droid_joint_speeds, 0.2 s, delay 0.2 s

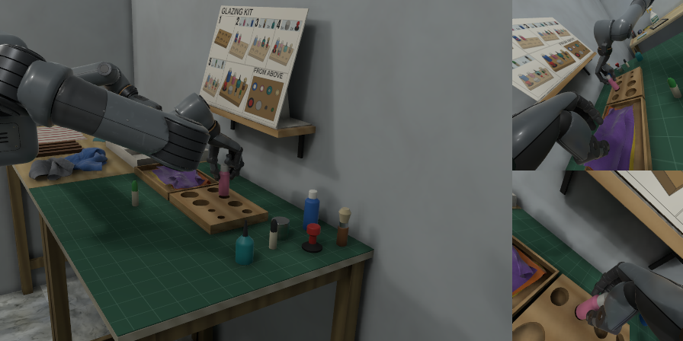R joints 59 40 -71 101 32 -74 78, 617 -27 94, 0 -1 -100, 100 0 0, 23, tips 17 25 123, 25 65 124, 6 65 124, -14 43 57. L joints 4 64 -2 117 94 -57 -33, 528 272 147, 15 -21 -97, -55 79 -25, 28, tips 17 -24 123, 26 -69 125, 6 -69 124, -13 -40 66. Torso joints 651. Base. Camera -39 -1109 531, 55 77 -32, 82 -56 5

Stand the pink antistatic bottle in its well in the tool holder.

[0.04, -0.06, -0.04, -0.08, -0.01, -0.05, -0.03, 0.92, 0.000, 0.000, 0.000, 0.000, 0.000, 0.000, 0.000, 0.000, 0.000, 0.000, 0.000, 0.000, 0.00, 0.00, 0.00, 0.00, 0.00, 0.00, 0.00, 0.70, 0.000, 0.000, 0.000, 0.000, 0.000, 0.000, 0.000, 0.000, 0.000, 0.000, 0.000, 0.000, 0.000, 0.000, 0.000, 0.00]
